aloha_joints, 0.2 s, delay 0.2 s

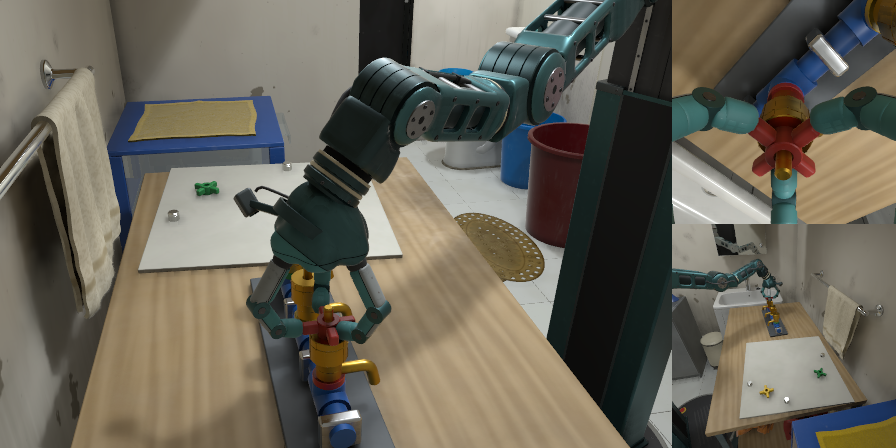R joints -17 65 40 -15 -65 -158, 714 161 119, 3 -1 -100, -100 6 -3, 39, tips 0 -27 136, 24 14 136, -25 14 136. Torso joints 634. Base. Camera 968 602 504, -47 -75 -46, -85 53 0
[-0.293, 1.128, 0.692, -0.262, -1.142, -2.765, 0.26, 0.000, -0.027, 0.136, 0.024, 0.014, 0.136, -0.025, 0.014, 0.136, 0.634, 0.000, 0.000, 0.000]

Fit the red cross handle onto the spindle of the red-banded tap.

[-0.294, 1.130, 0.702, -0.263, -1.168, -2.771, 0.26, 0.000, -0.028, 0.136, 0.024, 0.014, 0.136, -0.025, 0.014, 0.137, 0.633, 0.000, 0.000, 0.000]
